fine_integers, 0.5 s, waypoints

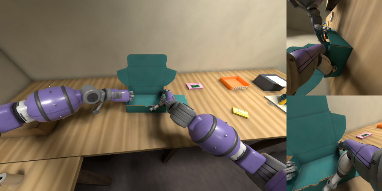R 526 -79 60, 43 57 -70, 83 -55 7, 96, tips 15 -30 113, 21 120 114, 4 122 115, -12 124 111. L 558 97 43, 67 -12 -73, 9 99 -8, 3, tips 13 -42 121, 20 -59 124, 4 -60 124, -12 -60 122. Base. Head 0 46. Camera 162 0 475, 69 0 -72, 0 -100 0
52639,-7931,6004,-23091,-12886,-10096,9600,1533,-2971,11303,2125,12050,11406,405,12229,11490,-1232,12375,11086,55776,9706,4292,691,23931,-1423,303,1258,-4183,12073,1953,-5946,12413,388,-6026,12438,-1245,-6031,12233,0,0,0,-13,8044

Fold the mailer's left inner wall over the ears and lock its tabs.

53008,-7930,5450,-23101,-12854,-10055,9600,1525,-2992,11290,1826,12331,11282,581,12146,11541,-1225,12393,11076,55780,10004,3364,685,24049,-1296,7,1825,-6405,10933,1973,-4254,11718,388,-5126,12038,-1170,-5421,12005,8,-4,1,2,8038
